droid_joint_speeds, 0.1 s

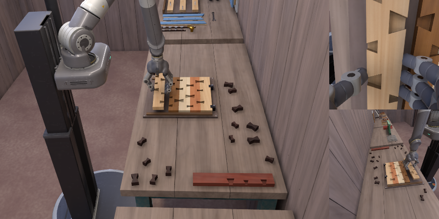R joints -39 44 -4 128 31 9 4, 379 232 71, 0 3 -100, 100 -6 0, 50, tips 0 -38 175, 30 35 178, 0 36 178, -30 36 178. Torso joints 956. Base. Camera 419 -1309 1077, -1 80 -60, 100 -2 -4

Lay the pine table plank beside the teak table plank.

[-0.08, 0.01, -0.01, -0.01, 0.02, 0.00, 0.05, 0.77, 0.000, 0.000, 0.000, 0.000, 0.000, 0.000, 0.000, 0.000, 0.000, 0.000, 0.000, 0.000, 0.000, 0.000, 0.000, 0.00]
